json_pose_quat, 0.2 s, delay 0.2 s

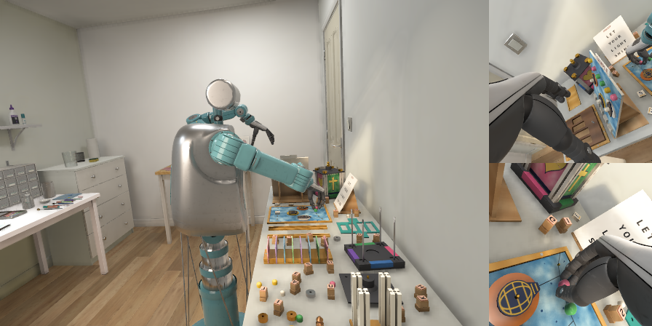R 536 98 22, -2 -1 -100, 98 17 -2, 10, tips 15 32 125, 21 58 125, 4 57 126. L 360 400 333, 0 0 -100, -99 17 0, 96, tips 15 12 123, 21 -106 124, 4 -106 125. Base. Camera -67 -1191 507, 19 97 -17, 98 -21 -8
{"right": {"position": [0.536, 0.098, 0.022], "rotation": [0.004, -0.643, -0.766, 0.009], "gripper": 0.010, "thumb": [0.015, 0.032, 0.125], "index": [0.021, 0.058, 0.125], "middle": [0.004, 0.057, 0.126]}, "left": {"position": [0.360, 0.400, 0.333], "rotation": [0.000, 0.644, -0.765, 0.000], "gripper": 0.096, "thumb": [0.015, 0.012, 0.123], "index": [0.021, -0.106, 0.124], "middle": [0.004, -0.106, 0.125]}, "base": [0.000, 0.000, 0.000]}

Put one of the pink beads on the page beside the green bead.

{"right": {"position": [0.536, 0.098, 0.030], "gripper": 0.017, "thumb": [0.015, 0.028, 0.125], "index": [0.021, 0.061, 0.125], "middle": [0.004, 0.061, 0.126]}, "left": {"position": [0.360, 0.400, 0.334]}}
